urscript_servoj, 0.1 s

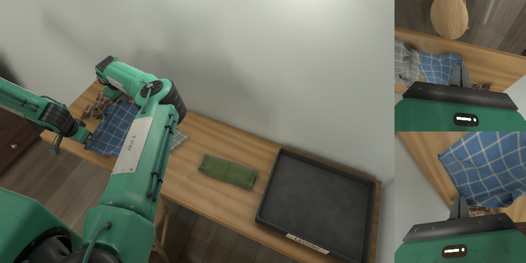R joints 85 -7 -113 52 -92 57 -8, 720 124 122, 26 9 -96, -92 32 -22, 2. L joints 91 40 -127 117 56 -55 -94, 502 179 83, 23 -5 -97, 10 99 -2, 2. Torso joints 797. Base. Camera 85 -393 927, 57 18 -80, 31 -95 0
servoj([1.4794, -0.1275, -1.9735, 0.9050, -1.6097, 0.9981, -0.1383]) # right
rq_move(251) # right
servoj([1.5832, 0.6897, -2.2126, 2.0428, 0.9704, -0.9530, -1.6421]) # left
rq_move(249) # left
set_torso([0.797])
set_base([0.000, 0.000, 0.0000])

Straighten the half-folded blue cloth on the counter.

servoj([1.4596, -0.1487, -1.9731, 0.8606, -1.6140, 0.9796, -0.1673]) # right
rq_move(255) # right
servoj([1.5569, 0.7131, -2.1904, 2.0322, 0.9591, -0.9569, -1.6705]) # left
rq_move(255) # left
set_torso([0.799])
set_base([0.000, 0.000, 0.0005])
